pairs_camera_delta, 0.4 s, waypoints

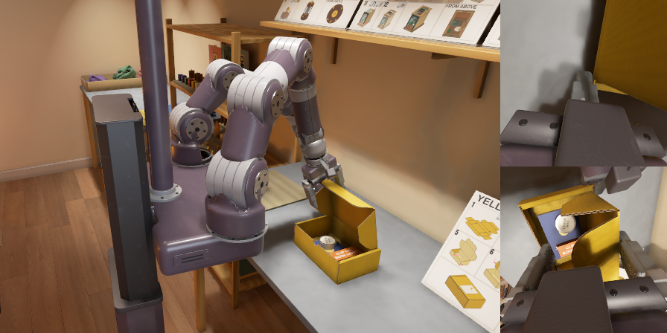R 234 85 1214, 31 80 51, 84 -49 24, 94. L 290 161 1346, 33 95 2, -88 31 -35, 0. Base. Camera 756, 2 -92 -40

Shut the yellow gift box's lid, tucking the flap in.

R: position x=-44 y=+33 z=-7 rotation rx=-1.9 ry=-1.8 rz=+4.1 | L: position x=+0 y=+0 z=+0 grip=+1 | base forward=+0 left=+0 turn_left=+0.0
